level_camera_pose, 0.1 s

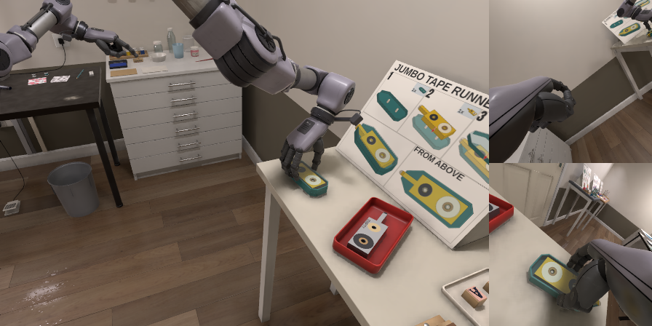R 163 485 653, 4 100 -7, -86 0 -51, 52, tips 14 13 124, 23 79 125, 5 79 125, -14 79 122, -33 72 110. L -456 340 1130, 33 94 10, -90 34 -28, 0, tips 33 -78 94, 26 -110 122, 5 -40 64, -11 -37 59, -27 -36 54. Base. Camera 518, 0 58 82, 100 0 0
R541621413504600493414500449052t500500500i500500500m500500500r500500500l500500500 L386585533533594510410534472000t500500500i500500500m500500500r500500500l500500500 B500500500

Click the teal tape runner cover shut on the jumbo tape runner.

R541622413504600493414500449037t504543487i498477495m500486497r500494500 L386585532
